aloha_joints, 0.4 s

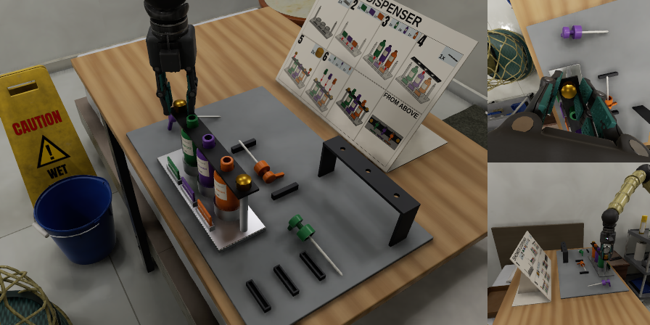R joints 140 12 42 104 -41 -58 161, 684 21 156, 0 0 -100, 96 -29 0, 33. Torso joints 515. Camera 592 -685 653, 22 69 -69, 95 -30 0
[2.444, 0.216, 0.740, 1.812, -0.712, -1.009, 2.816, 0.30, 0.515]

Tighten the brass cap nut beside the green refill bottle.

[2.377, 0.281, 0.833, 1.813, -0.824, -1.075, 2.429, 0.30, 0.515]
